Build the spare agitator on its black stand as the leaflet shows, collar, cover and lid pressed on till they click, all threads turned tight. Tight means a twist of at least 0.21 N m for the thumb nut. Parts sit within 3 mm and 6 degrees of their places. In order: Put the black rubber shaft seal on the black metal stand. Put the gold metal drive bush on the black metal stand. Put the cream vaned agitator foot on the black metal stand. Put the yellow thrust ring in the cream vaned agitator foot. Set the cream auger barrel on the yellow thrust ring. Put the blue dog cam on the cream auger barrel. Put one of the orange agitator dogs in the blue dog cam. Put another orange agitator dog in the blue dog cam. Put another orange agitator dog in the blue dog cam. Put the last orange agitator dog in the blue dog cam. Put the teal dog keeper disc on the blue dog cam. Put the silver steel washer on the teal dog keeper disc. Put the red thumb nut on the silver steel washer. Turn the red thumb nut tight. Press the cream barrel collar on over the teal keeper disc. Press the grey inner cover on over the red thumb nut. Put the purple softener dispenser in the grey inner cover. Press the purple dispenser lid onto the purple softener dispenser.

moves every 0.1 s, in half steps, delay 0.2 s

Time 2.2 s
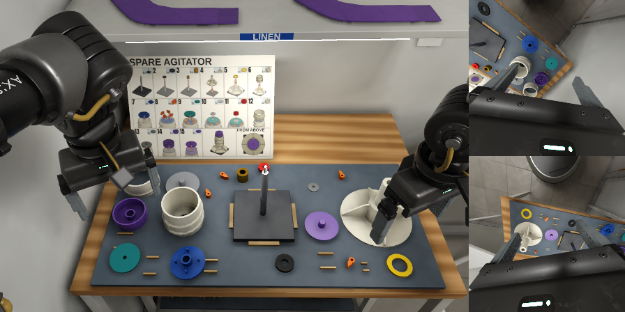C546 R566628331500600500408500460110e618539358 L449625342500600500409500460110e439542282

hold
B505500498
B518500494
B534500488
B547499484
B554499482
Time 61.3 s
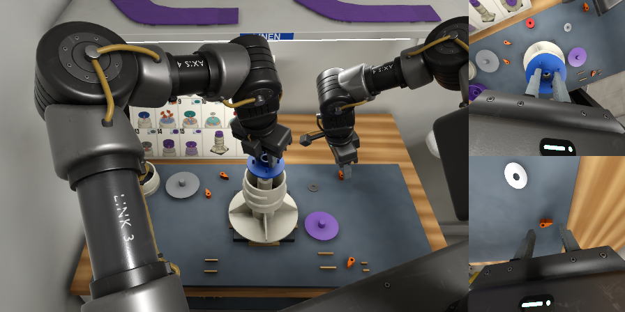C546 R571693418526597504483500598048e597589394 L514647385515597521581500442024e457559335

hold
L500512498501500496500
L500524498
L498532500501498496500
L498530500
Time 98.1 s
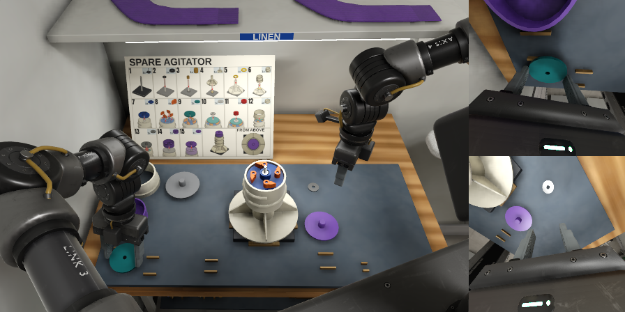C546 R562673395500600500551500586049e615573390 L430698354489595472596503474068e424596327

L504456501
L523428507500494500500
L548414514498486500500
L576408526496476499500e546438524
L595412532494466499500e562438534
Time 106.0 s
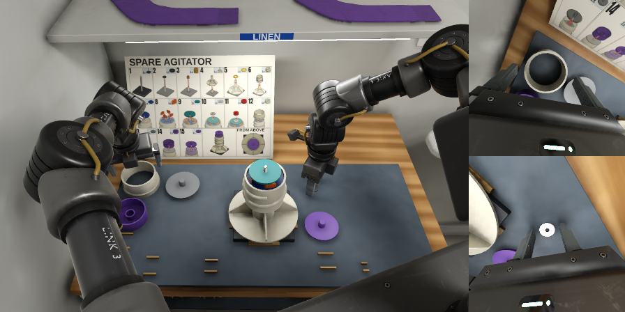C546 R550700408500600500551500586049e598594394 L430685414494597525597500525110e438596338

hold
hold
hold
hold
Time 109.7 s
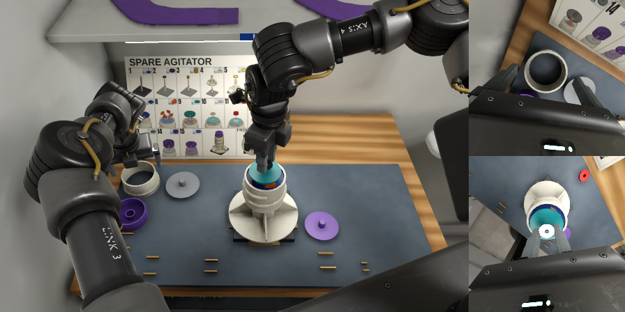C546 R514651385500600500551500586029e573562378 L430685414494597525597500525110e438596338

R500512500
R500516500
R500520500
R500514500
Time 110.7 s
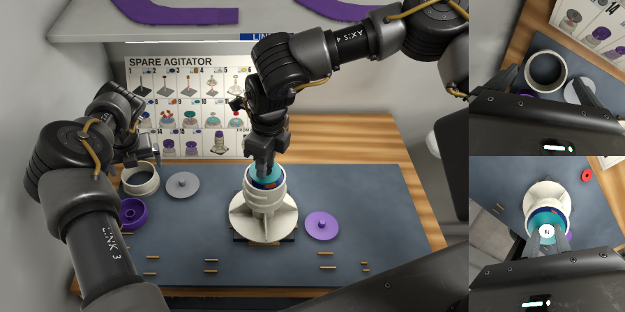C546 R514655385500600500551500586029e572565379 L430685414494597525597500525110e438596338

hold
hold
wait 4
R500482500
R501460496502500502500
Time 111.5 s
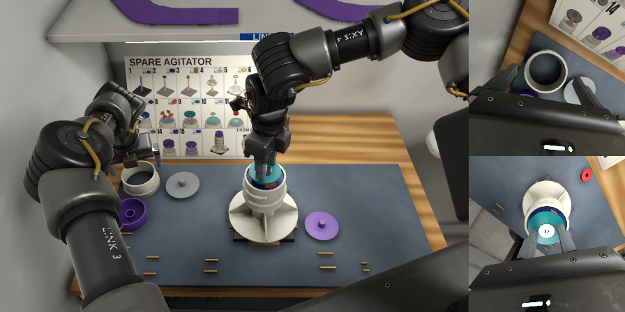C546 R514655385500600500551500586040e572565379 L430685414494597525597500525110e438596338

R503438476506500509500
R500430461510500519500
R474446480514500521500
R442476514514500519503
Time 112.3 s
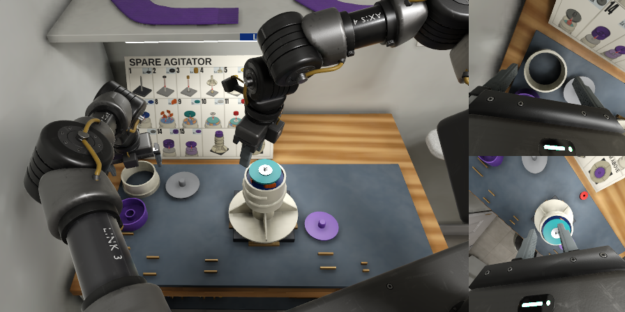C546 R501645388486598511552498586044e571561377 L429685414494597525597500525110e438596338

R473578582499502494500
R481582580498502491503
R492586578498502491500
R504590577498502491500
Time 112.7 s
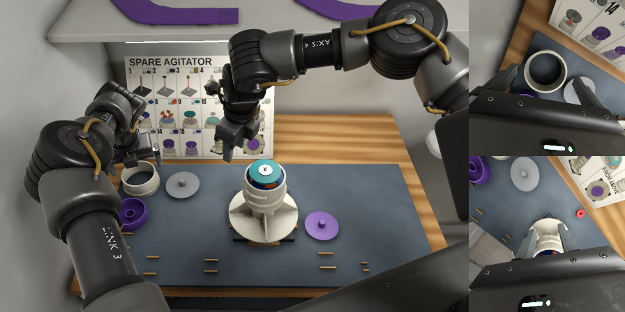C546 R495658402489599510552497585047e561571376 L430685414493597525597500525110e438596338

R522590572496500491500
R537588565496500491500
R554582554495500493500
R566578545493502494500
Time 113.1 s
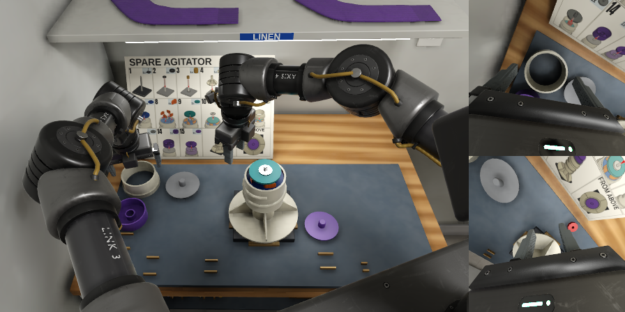C546 R498677418497600507553496585047e548593373 L430685414494597525597500525110e438596338

R569562531493502494500
R566548516493500496500
R554528505e546506532
R541516498496500501500e540504531
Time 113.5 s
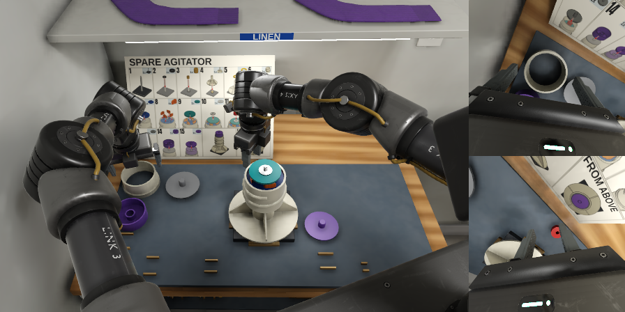C546 R511691425500600502553498585047e553602377 L430685414494597525597500525110e438596338

R524506495e525504517
Re511502506
hold
hold
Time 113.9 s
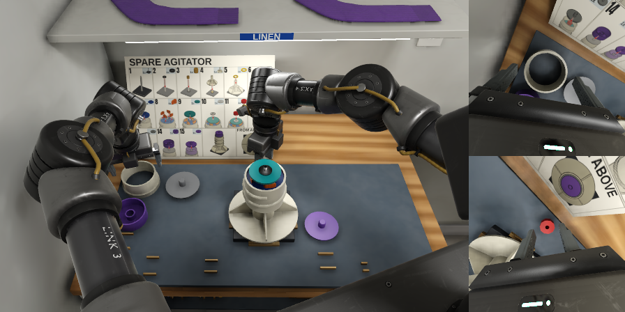C546 R517693424500600500553500585047e559603381 L430685414494597525597500525110e438596338

hold
hold
R500516502
R500530502
R500536500
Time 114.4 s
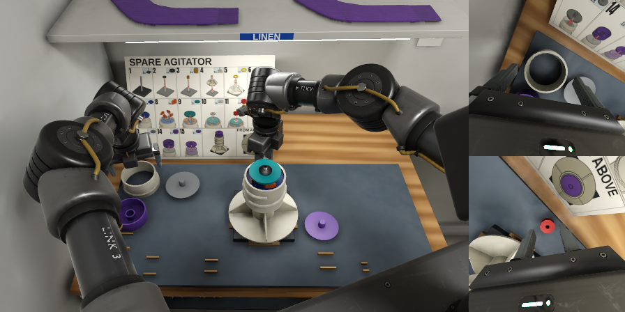C546 R516693424500600500553500585047e558604381 L430685414494597525597500525110e438596338

R500528502
R500516502
hold
hold
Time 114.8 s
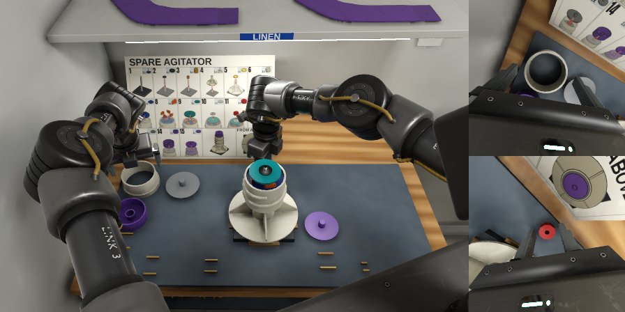C546 R516699425500600500553500585047e557608380 L430685414494597525597500525110e438596338

R500500500500500500472
hold
hold
hold
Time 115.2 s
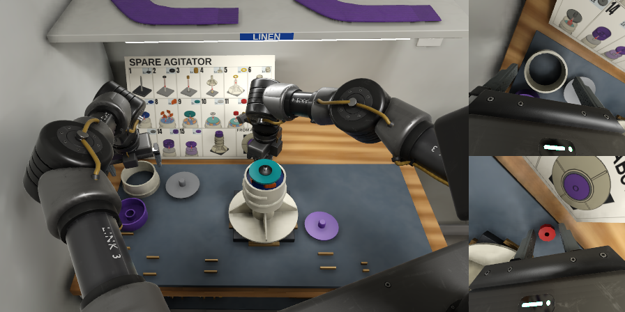C546 R516700425500600500553500585034e556609379 L430685414494597525597500525110e438596338

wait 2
R500480498
R496460501
R466446505510500500500
R434446504518498502500
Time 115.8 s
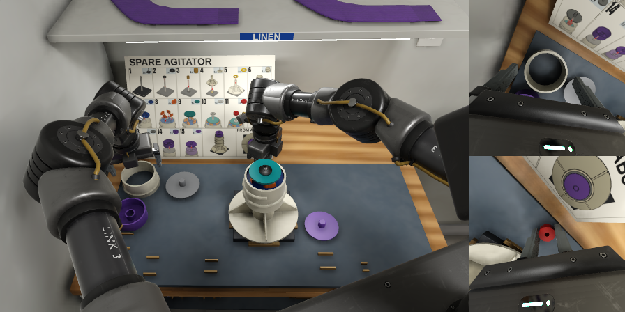C546 R516697425500600500553500585030e557606380 L430685414494597525597500525110e438596338

R412440490520494502500
R416432474516488503500
R428424454512484502500
R443418441505480503500
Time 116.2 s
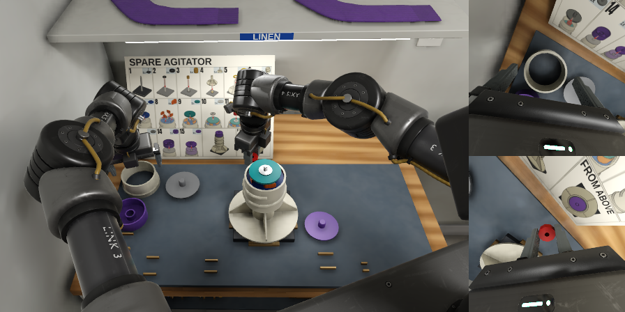C546 R506688425499600509552493585030e550602375 L430685414494597525597500525110e438596338

R458416430501478504500
R469414424497476504500
R483414423493476503500
R494414421489474504500
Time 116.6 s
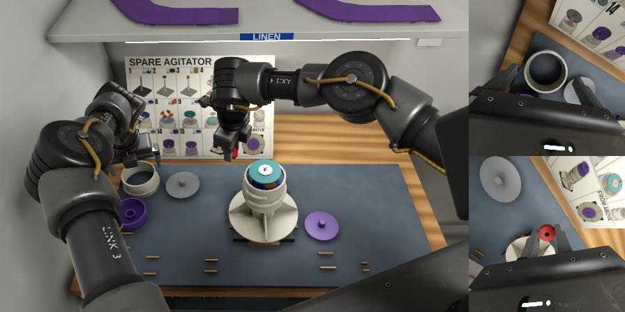C546 R493672414495599514541489591030e548588372 L430685414494597525597500525110e438596338

R509414420487476503500
R521412421487476503500
R538414426485478503500
R553422431484482501500
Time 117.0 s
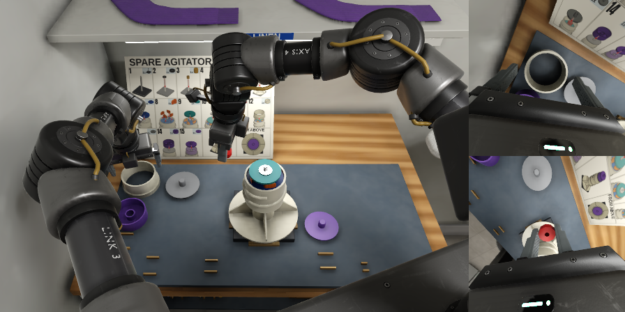C546 R491655399491599508525494597030e555573372 L430685414494597525597500525110e438596338

R575446446484486497500
R589476466489492492500
R580518488497496487500
R559546502503498484500
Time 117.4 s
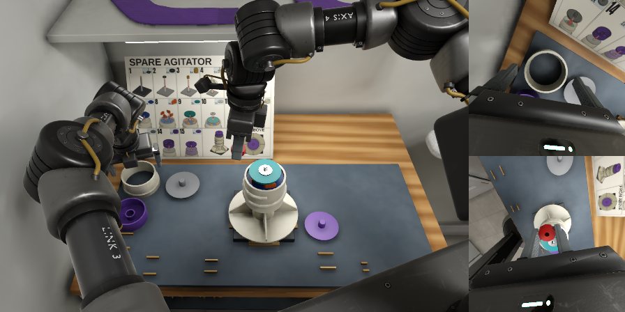C546 R500640385489599499512503599030e569561375 L430685414494597525597500525110e438596338

R531554507505500487500
R515542507504500491500
R507524504
R504510501
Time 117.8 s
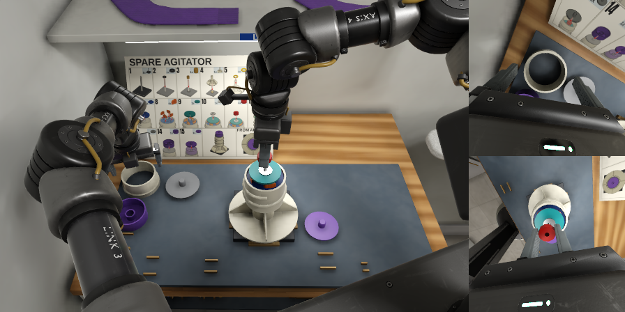C546 R513646384498600499510501599030e574562378 L430685414494597525597500525110e438596338

hold
hold
hold
hold
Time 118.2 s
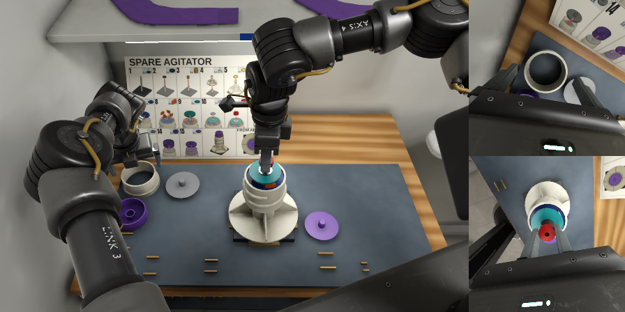C546 R514649385500600499510501599030e573563379 L430685414494597525597500525110e438596338

hold
hold
R500504500
R500508502
R500510502
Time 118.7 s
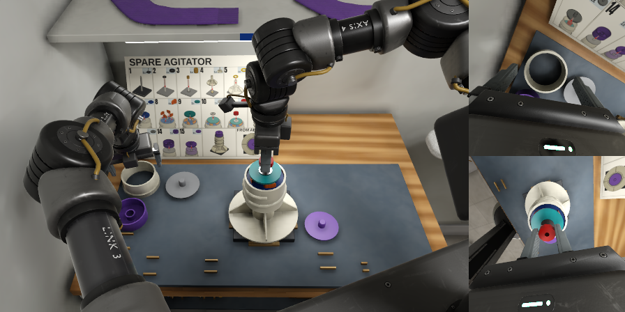C546 R513649385500600499510501599030e573563379 L430685414494597525597500525110e438596338

R500510500
R500512500502500500500
R500516498
hold
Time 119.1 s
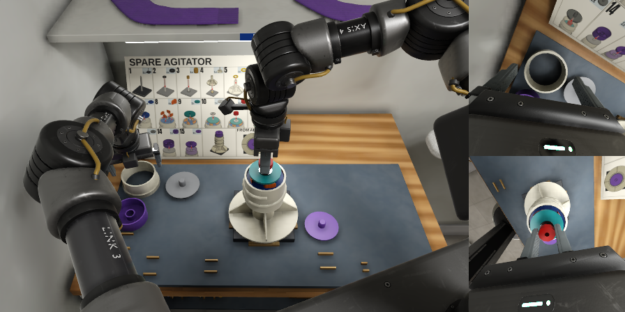C546 R513651385500600500510500599030e573565380 L430685414494597525597500525110e438596338

R500504500
hold
hold
R500504500500536500500e498498498
R500504500500572500500e499494496
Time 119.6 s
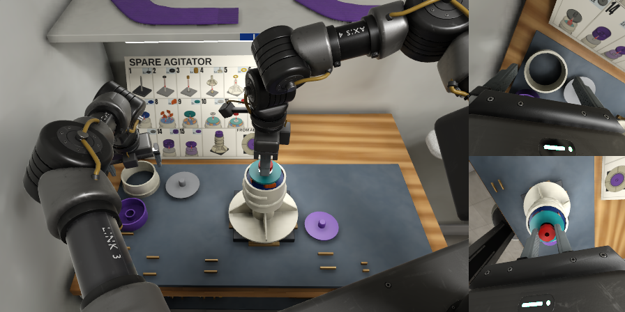C546 R513652385500600500510500599030e573565380 L430685414494597525597500525110e438596338

R500504500500604500500
R502504500500616500500e500504502
R502504500500624500500e500504502
R502504498500626500500e498500500
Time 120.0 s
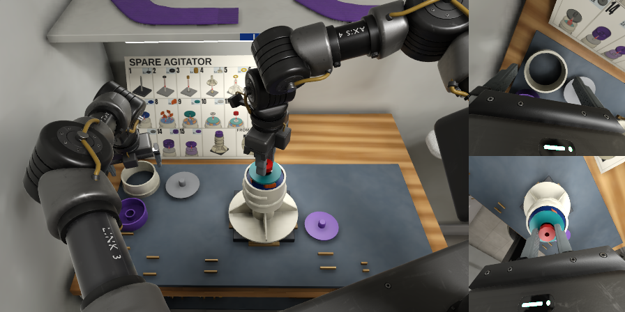C546 R513652385500600500565500576030e573565380 L430685414494597525597500525110e438596338

R500504498500626500500e500500500
R500504498500626500500e500500500
R500504498500626500500e498502500
R500504498500626500500e502504502
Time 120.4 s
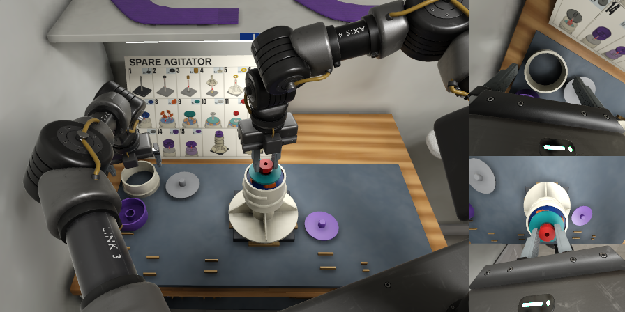C546 R514652385500600501600500500030e573565379 L430685414494597525597500525110e438596338

R500504498500626502500e502504502
R500504498500628502500e502504502
R498504498500626500500e500500500
R498504498500626500500e500504502
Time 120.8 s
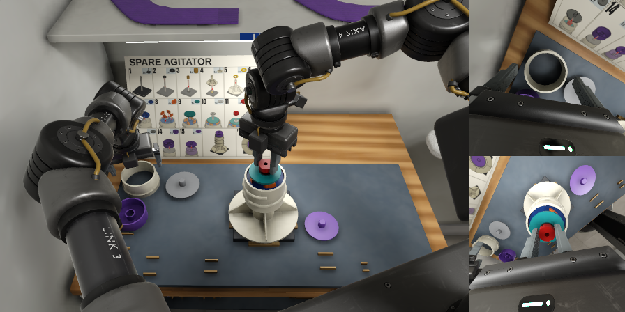C546 R514652385500600501573500432030e573565380 L430685414494597525597500525110e438596338

R498504498500626502500e500502502
R498504498500624502500e502504502
R498504498500620502500e498500500
R498504498500612500500
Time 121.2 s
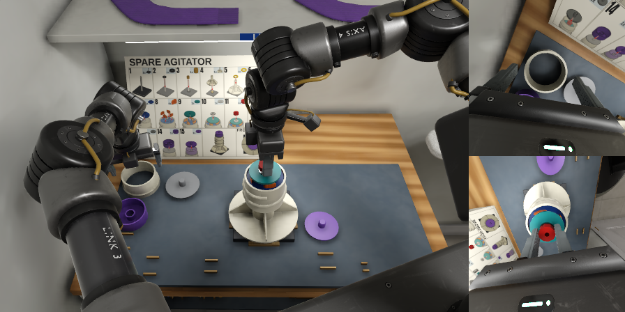C546 R514653385500600500496500400030e573565379 L430685414494597525597500525110e438596338

R498504500500596500500e499510504
R498504500500576500500
R498504500500546500500
hold
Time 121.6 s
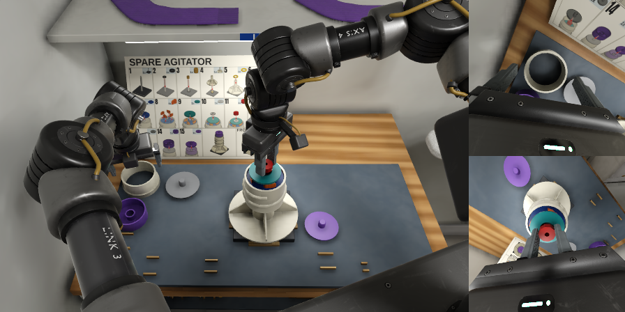C546 R514653385500600500432500427030e573566380 L430685414494597525597500525110e438596338

hold
hold
R498504500500500500510
R498504500500500500508
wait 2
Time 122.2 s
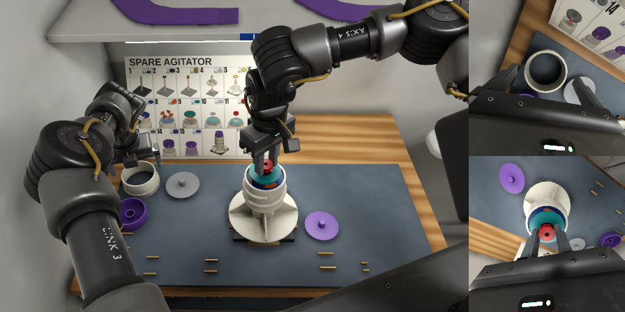C546 R514653385500600500422500437030e573567380 L430685414494597525597500525110e438596338

R500498500500482500500
R500498498500448500500
R500498498500414500500
R500500500500392500500e499474487
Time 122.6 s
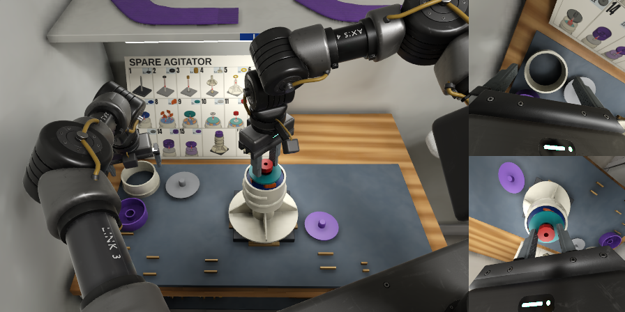C546 R513653385500600500425500434038e573567380 L430685414494597525597500525110e438596338

R500500502500378502500
R502500500500376500500
R502498500500376500500e496472481
R500498500500376500500
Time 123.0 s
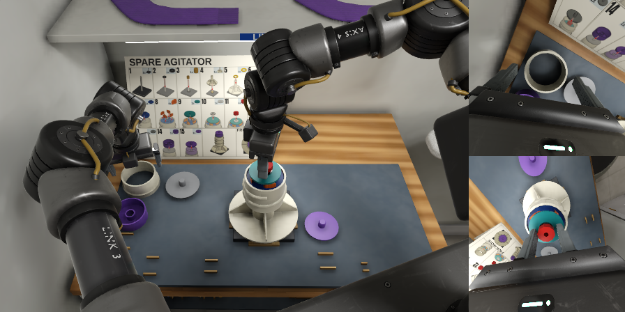C546 R513653385500600500494500400038e572562378 L430685414494597525597500525110e438596338

R500498500500376500500
R500500500500374500500e492472480
R500500500500374500500
R500500500500376500500
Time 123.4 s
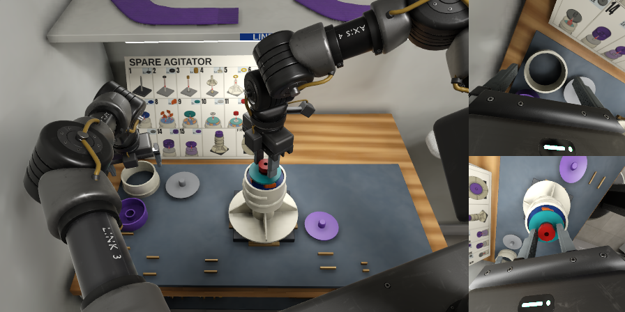C546 R513653385500600500564500423038e571558374 L430685414494597525597500525110e438596338

R500500500500374500500
R502500500500376500500e499492494
R500500500500376500500e502500500
R500500500500376502500e504504503
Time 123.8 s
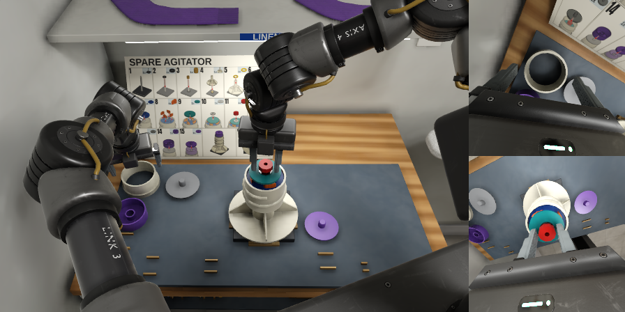C546 R513653385500600500600499509038e569553370 L430685414494597525597500525110e438596338

R500500502500376500500e502500500
R502500500500374500500e502500500
R500498498500374500500e500498500
R500500500500374500500e500498498
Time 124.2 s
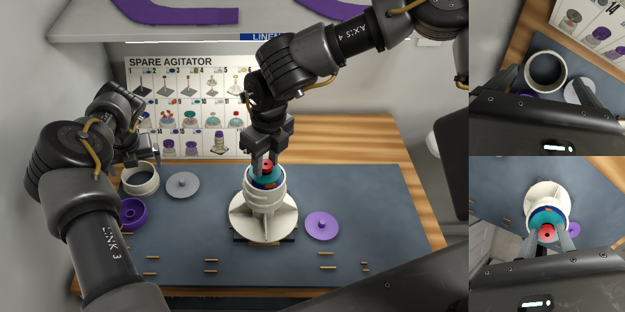C546 R513653385500600500558500581038e569553370 L430685414494597525597500525110e438596338

R500498500500374500500e500500500
R500500500500376500500e500500500
R500500500500374500500e500498500
R500500500500374500500e500502502
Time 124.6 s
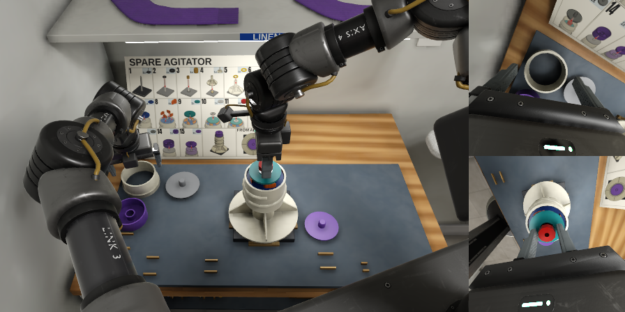C546 R513653385500600500477500597038e569553370 L430685414494597525597500525110e438596338

R500500500500378500500e502502502
R500500500500384500500e502502500
R502500500500396500500
R500500498500414500500
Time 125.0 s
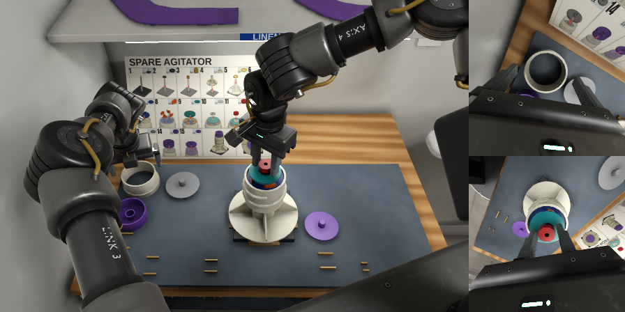C546 R513653385500600500412500547038e569553370 L430685414494597525597500525110e438596338

R500498498500440500500
R500500498500470500500
R500500500500490500480
hold
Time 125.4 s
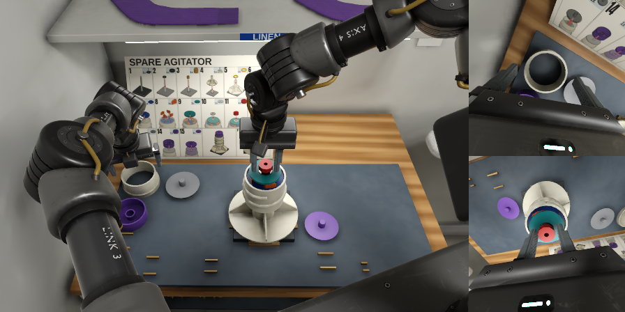C546 R513653385500600500400500496038e568551369 L430685414494597525597500525110e438596338

hold
R500498500500502500500
hold
hold
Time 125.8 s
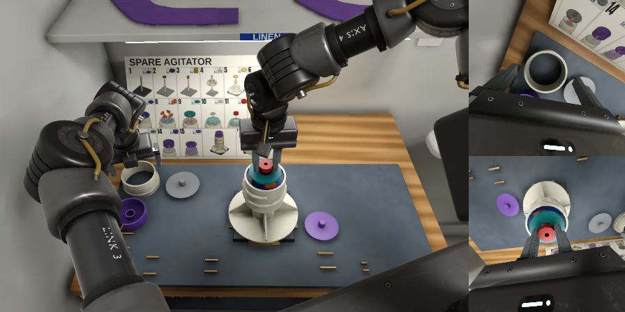C546 R514653385500600500400500494031e568551368 L430685414494597525597500525110e438596338

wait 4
R500498500500536500500
R500498500500572500500
R500498500500602500500
R500498500500616500500
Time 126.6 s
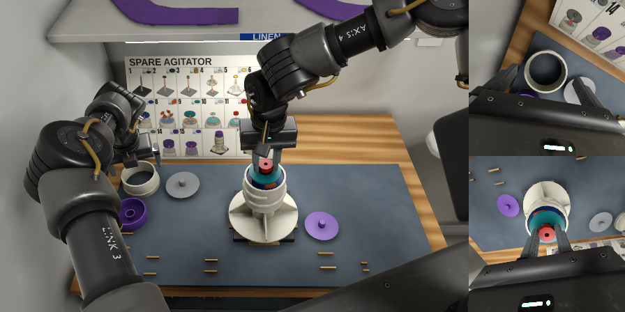C546 R514653385500600500400500502031e569552369 L430685414494597525597500525110e438596338

R500498500500622500500
R500498500500626500500
R500498500500624500500
R500498500500626500500
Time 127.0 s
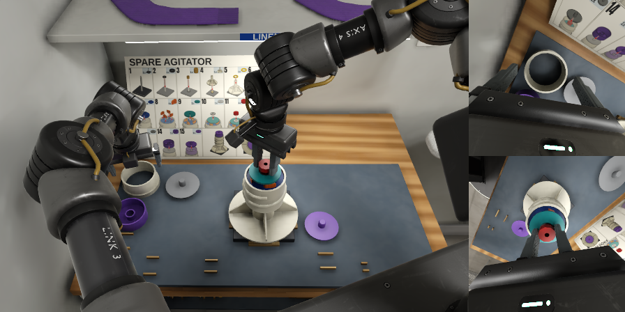C546 R513653385500600500429500570031e570556373 L430685414494597525597500525110e438596338

R500498500500624500500
R500498500500626500500e505522515
R500498500500624500500
R500498500500626500500
